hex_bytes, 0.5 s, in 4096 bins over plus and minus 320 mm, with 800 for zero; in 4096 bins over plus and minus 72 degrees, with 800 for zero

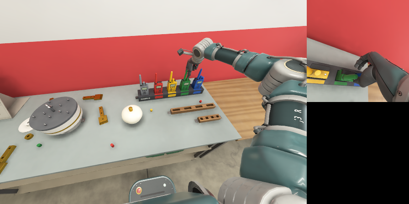R 239 415 602, 0 100 -9, 15 9 98, 24, tips 14 27 124, 23 67 126, 6 66 126, -10 40 66, -21 39 60. Base. Head -9 50. Camera 1378, 0 76 64, 100 0 0

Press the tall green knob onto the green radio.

80D8056EC7FD8007EFB958027F380080080680080080C800800800800800800800800800800800800
